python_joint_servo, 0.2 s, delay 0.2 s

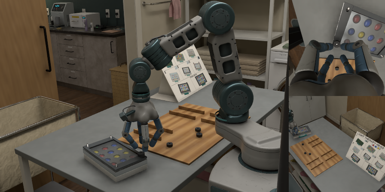R joints 26 -69 5 124 0 51 84, 433 131 95, 0 0 -100, 74 -67 0, 37, tips 0 -28 157, 28 0 157, 0 28 157, -28 0 157. Torso joints 579. Base. Camera -276 959 634, 61 -73 -32, -78 -63 -5
arm.servo_j([0.462, -1.205, 0.086, 2.165, 0.004, 0.890, 1.472])
arm.gripper.move(0.037)
arm.move_thumb(0.000, -0.028, 0.157)
arm.move_index(0.028, 0.000, 0.157)
arm.move_middle(0.000, 0.028, 0.157)
arm.move_ring(-0.028, 0.000, 0.157)
torso.move(0.579)
base.move(0.000, 0.000, 0.000)

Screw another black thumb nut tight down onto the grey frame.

arm.servo_j([0.689, -1.135, -0.011, 2.252, 0.006, 0.903, 1.060])
arm.gripper.move(0.038)
arm.move_index(0.029, 0.000, 0.157)
arm.move_middle(0.000, 0.029, 0.157)
